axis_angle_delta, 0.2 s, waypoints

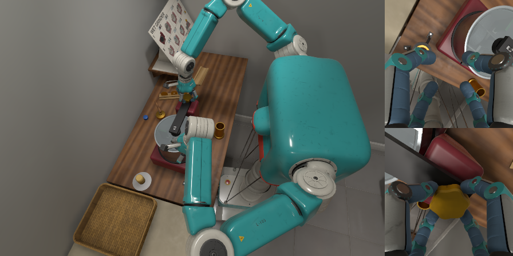R 453 -168 1121, 1 0 -100, -40 -92 0, 39, tips 0 -26 123, 27 0 123, 0 26 123, -25 0 123. L 412 149 1200, 29 -10 -95, 89 -32 31, 46, tips 0 30 123, 30 0 123, 0 -30 123, -30 0 123. Base. Camera 305 456 1885, 11 -51 -85, -99 -13 -5

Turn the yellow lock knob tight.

right position: 0.0 0.1 0.0; rotation: 0.00 0.00 1.00 20.3; gripper: 5.0; thumb: 0.0 -0.7 0.0; index: 0.7 0.0 0.0; middle: 0.0 0.6 0.0; ring: -0.8 0.0 0.0
left position: 0.0 0.0 0.0; gripper: 4.6; thumb: 0.0 0.0 0.0; index: 0.0 0.0 0.0; middle: 0.0 0.0 0.0; ring: 0.0 0.0 0.0
base: 0.0 0.0 0.0
